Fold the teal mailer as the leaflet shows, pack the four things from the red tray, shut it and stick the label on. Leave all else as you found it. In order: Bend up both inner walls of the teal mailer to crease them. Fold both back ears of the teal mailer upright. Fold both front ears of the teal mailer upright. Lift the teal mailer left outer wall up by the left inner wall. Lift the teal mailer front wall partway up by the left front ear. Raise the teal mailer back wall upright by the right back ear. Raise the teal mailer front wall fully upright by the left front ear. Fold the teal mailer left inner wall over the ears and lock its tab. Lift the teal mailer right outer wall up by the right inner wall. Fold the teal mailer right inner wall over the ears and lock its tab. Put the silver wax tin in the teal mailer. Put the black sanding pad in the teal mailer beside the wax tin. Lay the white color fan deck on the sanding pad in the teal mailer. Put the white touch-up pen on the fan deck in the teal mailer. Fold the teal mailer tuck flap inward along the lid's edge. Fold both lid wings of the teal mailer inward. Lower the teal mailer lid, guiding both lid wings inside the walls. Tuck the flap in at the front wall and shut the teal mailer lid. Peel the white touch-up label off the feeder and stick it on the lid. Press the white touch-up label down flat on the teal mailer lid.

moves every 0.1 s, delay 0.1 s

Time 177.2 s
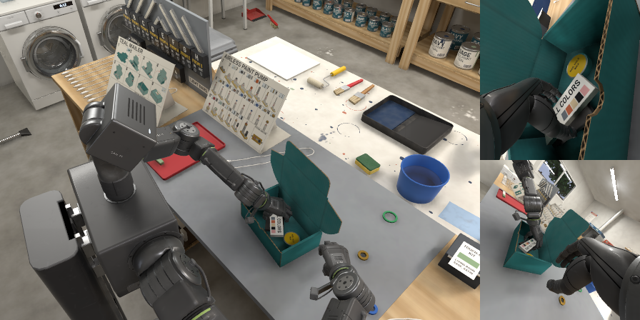C543 R557720385498593537496463593034t513516604i517562605m504562605r490563602l477564592e517685288 L532762453502596527400500508059t512497605i518424605m503425606r489425602l477423591e451701491

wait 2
L498491500
L498470500
L496448500
L491433500499499500500
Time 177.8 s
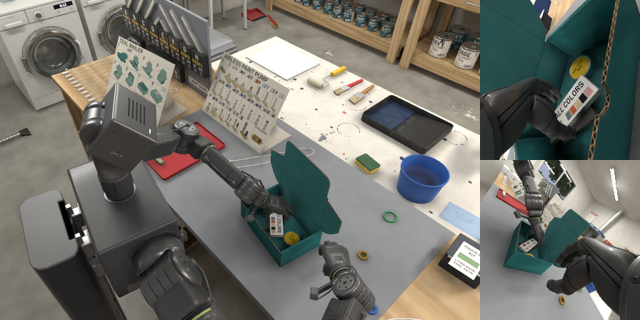C543 R557720385498593537496463593034t513516604i517562605m504562605r490563602l477564592e517685288 L531758453502596527400500508059t512497605i518425605m503425606r489425602l477423591e451700492

L482434505497498500500e490469519
L468447518492496501500e472472526
L455465531488493502500e451479531
L445482542485490503500e434484532
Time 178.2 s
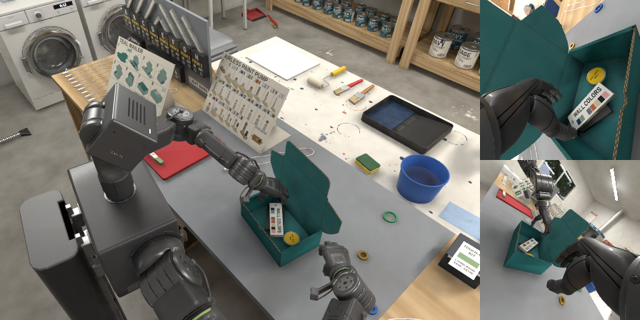C543 R557720385498593537496462593034t513516604i517562605m504562605r490563602l477564592e517685288 L525738456501597523400500505059t512497605i518425605m503425606r489425602l477423591e448691498

L441492546483487502500e424486528
L440497548483485501500
L439499548483483500500
L439500548484482500500
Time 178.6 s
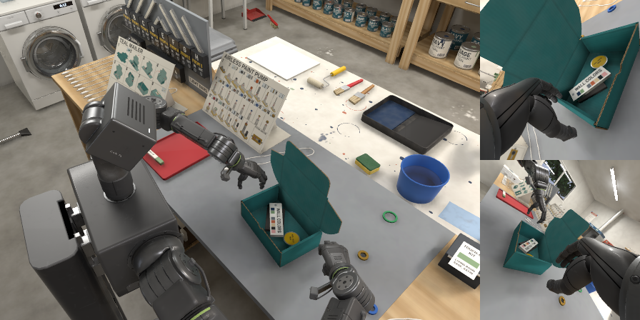C543 R557720385498593537496463593034t513516604i517562605m504562605r490563602l477564591e517685288 L507735469498600505400499491059t512497605i518425605m503425606r489425602l477423591e425686507

L438501548485480499500
L438501547487479499500
L438502546488479498500
L438503544490479497500
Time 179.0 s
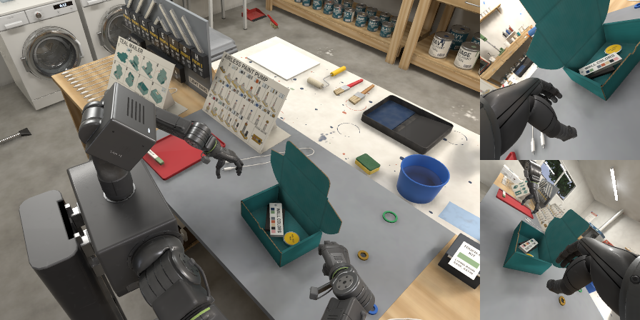C543 R557720385498593537496463593034t513516604i517562605m504562605r490563602l477564591e517685288 L488736484500599488405497470059t512497605i518425605m503425606r489425602l477423591e398679508

L438503543493480497500
L437504542496482497500
L437504541500484498500
L437505540504487499500e456471470
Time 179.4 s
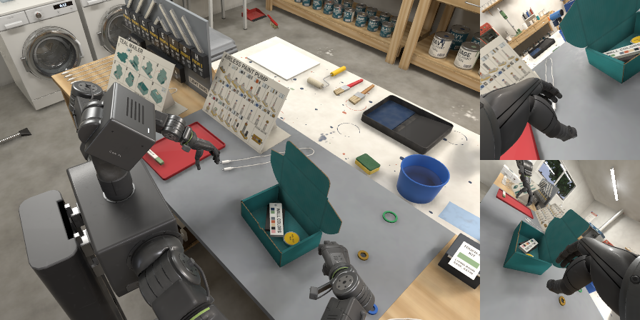C543 R557720385498593537496463593034t513516604i517562605m504562605r490563602l477564592e517685288 L468737498508598481413497450059t512497605i518425605m503425606r489425602l477423591e376668501

L437505540507489501500
L438505540509491503500
L438505539510492505500
L438505539511494507500
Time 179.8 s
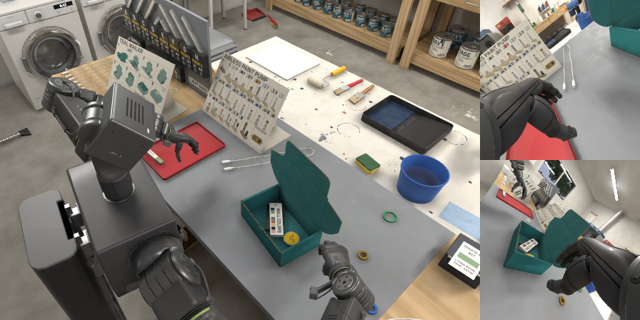C543 R556720385498593537496463593034t513516604i517562605m504562605r490563602l477564592e517685288 L448739511509599489420501440059t512497605i518425605m503425606r489425602l477423591e362659491

L439504539511495508500
L439505539511495509500
L439504540511495510500
L439505540510496511500
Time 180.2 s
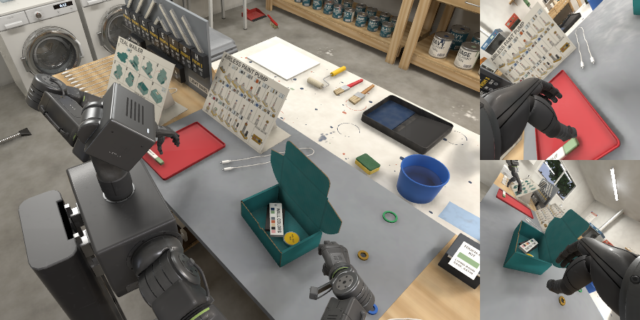C543 R557720385498593537496463593034t513516604i517562605m504562605r490563602l477564592e517685288 L428740524501600501424501435059t512497605i518425605m503425606r489425602l477423591e357652484

L446504535508497510500
L463502523
L481501511503499503500
hold
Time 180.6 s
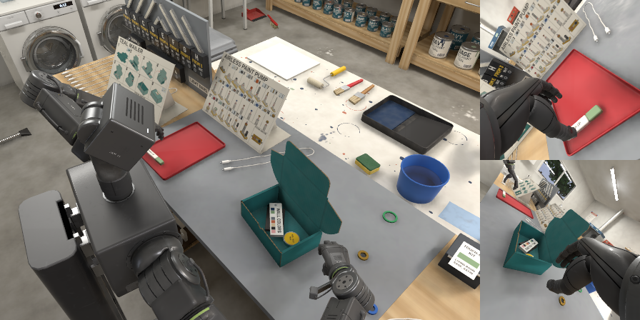C543 R556720385498593537496463593034t513516604i517562605m504562605r490563602l477564592e517685288 L412742535491599509426500433059t512497605i518425605m503425606r489425602l477423591e356647482

hold
hold
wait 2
L500499498
hold
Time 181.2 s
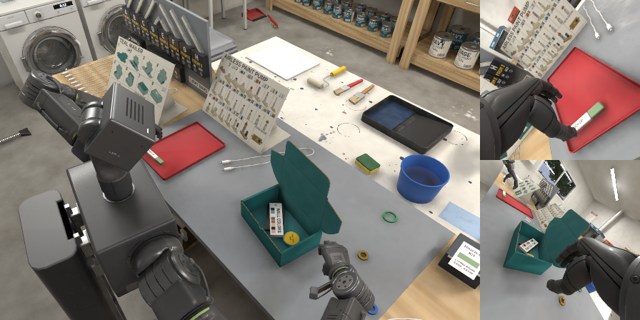C543 R557720385498593537496463593034t513516604i517562605m504562605r490563602l477564592e517685288 L411742536491599510426500433059t512497605i518425605m503425606r489425602l477423591e355648481

L500499498
L500499498
hold
hold
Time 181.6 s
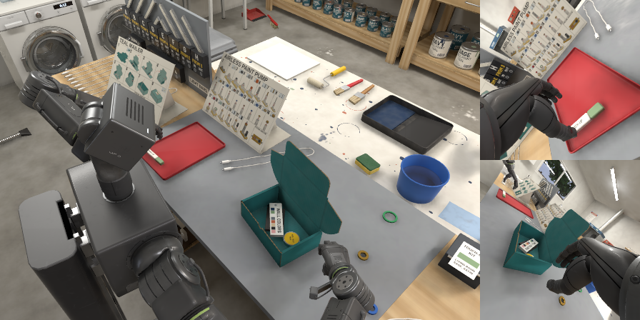C543 R557720385498593537496463593034t513516604i517562605m504562605r490563602l477564592e517685288 L411742535491599510426500433059t512497605i518425605m503425606r489425602l477423591e355648481

hold
L495518503500497500500t500496500i500505500m500504500r500505500l500504501
L492537506500494500500m500505500l500505501
L491554508500493500500t500496500i500505500m500505500r500505500l500505500
L493558506500495500500t500496500i500505500m500505500r500505500l499501499
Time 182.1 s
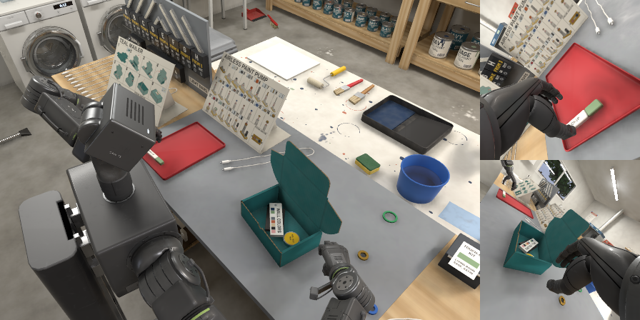C543 R557720385498593537496463593034t513516604i517562605m504562605r490563602l477564591e517685288 L410748536490599510429500430052t513493605i518429605m503429606r489429602l478429593e355652482

L495549504t500496500l499499499
L498536501t500496500l499498498
L499521499t500492499i500504500m500503499l499499498
Lt500499500i500501500m500501500l500495498
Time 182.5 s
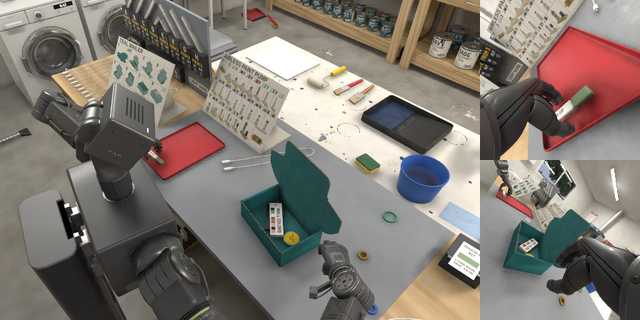C543 R556720385498593537496463593034t513516604i517562605m504562605r490563602l477564592e517685288 L409764538490599509431500428043t513489605i518433605m503433606r489433602l477431593e355666485

Ll500500499
Lt500502500i500498500m500499500l500501500
hold
hold
Lt500495500i500504500m500505500r500505500l500505500
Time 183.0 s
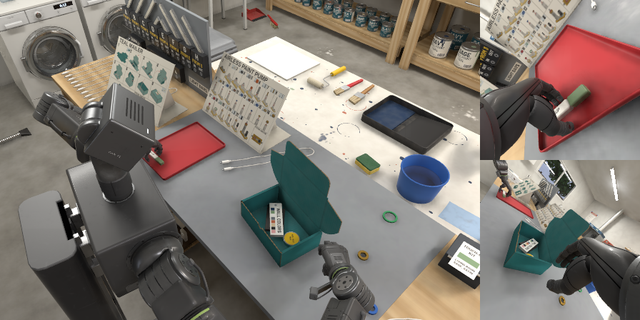C543 R557720385498593537496463593034t513516604i517562605m504562605r490563602l477564592e517685288 L409765538490599510431500428041t513488604i517434605m503433605r489433602l477431592e356668486

hold
Lt500495500i500505500m500505500r500505500l500505500
Lt500496500m500505500r500505500l500505500
Lt500497500m500505500r500505500l500505500
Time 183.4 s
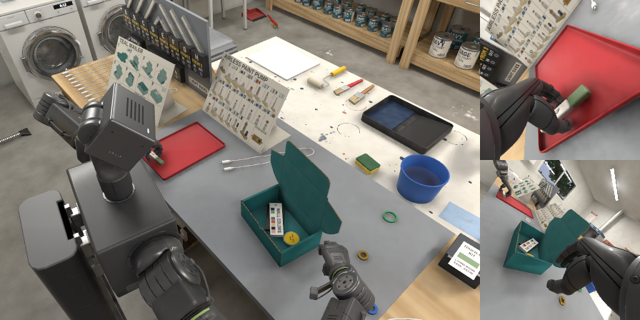C543 R557720385498593537496463593034t513516604i517562605m504562605r490563602l477564592e517685288 L409765538490599510431500428033t513483604i517436605m503439605r489438602l477436592e356668486

Lt500497500i501504500m500505500r500505500l500505500
Lt500496500i501504500m500505500r500505500l500505500
Li500504500m500505500r500505500l500505500
Lt500496500i500505500m500505500r500505500l500505500
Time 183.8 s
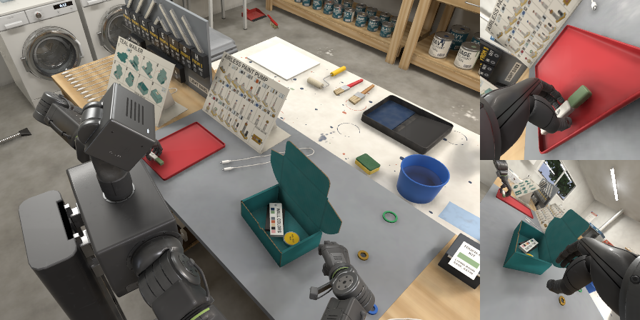C543 R557720385498593537496463593034t513516604i517562605m504562605r490563602l477564592e517685288 L409765538490599510431500428025t513479604i518438605m503445605r489445602l477443592e356668486

Lt500496500m500505500r500505500l500505500
Lt500501500i500505500m500503500r500505500l500505500
Li500505500m500500499r500501500l500505500
Li500505500l500505500
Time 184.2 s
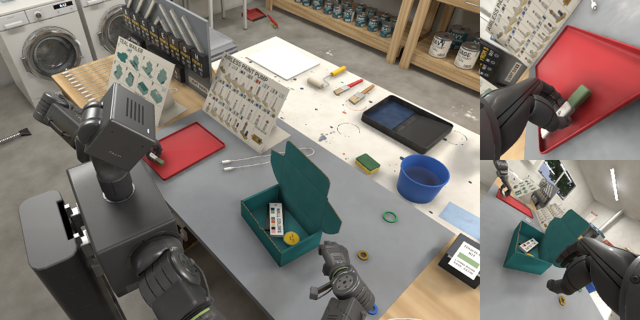C543 R557720385498593537496463593034t513516604i517562605m504562605r490563602l477564592e517685288 L409765538490599510431500428022t513479605i517441606m503448606r489450603l476450592e356668486

Li500506500l500505500
Li500507500l500505500
Li500507499
Li500508499
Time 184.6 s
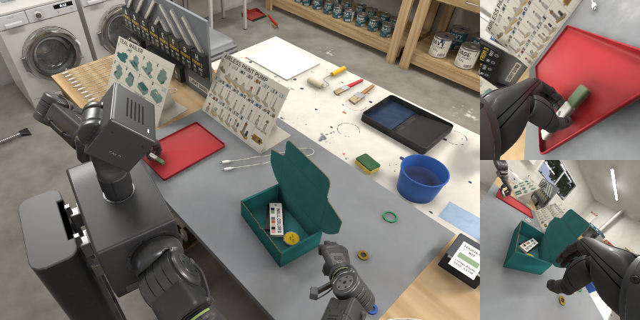C543 R557720385498593537496463593034t513516604i517562605m504562605r490563602l477564592e517685288 L409765538490599510431500428020t513479605i517445606m503448605r489449602l476455592e356668486

Li500507499
hold
Lt500490498i500503499m500501500r500502499l501495500
Lt501482495i500506497m500503499
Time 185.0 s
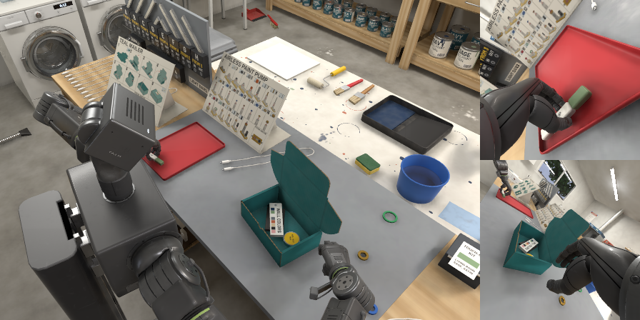C543 R557720385498593537496463593034t513516604i517562605m504562605r490563602l477564592e517685288 L409765538490599510431500428019t513480605i517449606m503448605r489449602l476456592e356668486

Lt502476492i500510495m500505498r501503499
Lt502479493i500511496
Li500513496
Lr500503499
